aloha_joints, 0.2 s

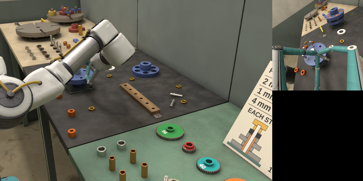R joints 17 42 -21 112 101 -76 87, 460 -68 94, -6 88 -47, 55 -37 -75, 6, tips 0 -9 165, 9 4 166, -9 4 166. Torso joints 437. Base. Camera 101 -1110 524, 44 79 -44, 88 -48 1
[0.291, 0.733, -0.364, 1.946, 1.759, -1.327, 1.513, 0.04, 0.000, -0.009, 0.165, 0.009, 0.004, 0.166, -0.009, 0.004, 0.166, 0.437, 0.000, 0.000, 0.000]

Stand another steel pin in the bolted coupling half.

[0.216, 0.740, -0.345, 1.971, 1.863, -1.257, 1.869, 0.00, 0.000, -0.007, 0.164, 0.002, 0.002, 0.162, -0.002, 0.003, 0.163, 0.437, 0.000, 0.000, 0.000]
